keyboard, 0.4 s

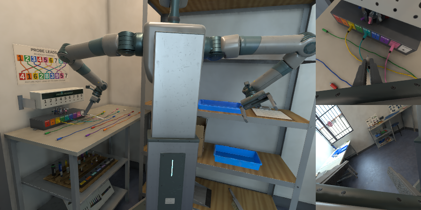R 508 188 804, -25 33 -91, -69 60 41, 128. L -559 360 1297, -47 87 -15, -30 0 95, 11. Base. Camera 1235, 1 20 98, 100 -4 0

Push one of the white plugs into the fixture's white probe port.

L> a9 f2 w43 e16 x10
